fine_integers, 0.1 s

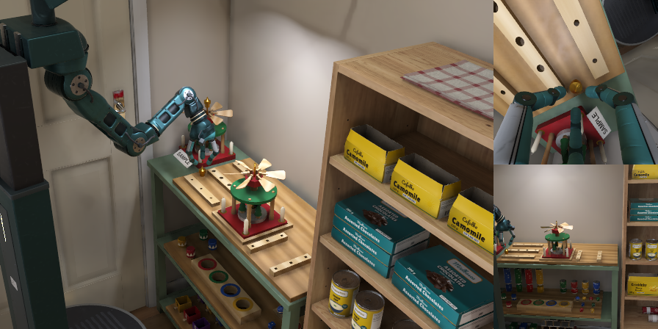R 562 -5 87, 1 0 -100, -36 93 0, 37, tips 0 -27 152, 23 13 153, -23 13 152. Base. Camera -644 -1562 1193, 59 64 -50, 75 -66 4
56186,-529,8664,-5700,30838,15,3687,0,-2661,15224,2326,1343,15259,-2315,1337,15243,0,0,0

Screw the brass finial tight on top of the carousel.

56190,-531,7256,-5723,30842,-22,3669,0,-2669,15223,2270,1349,15263,-2304,1368,15239,2,0,-1
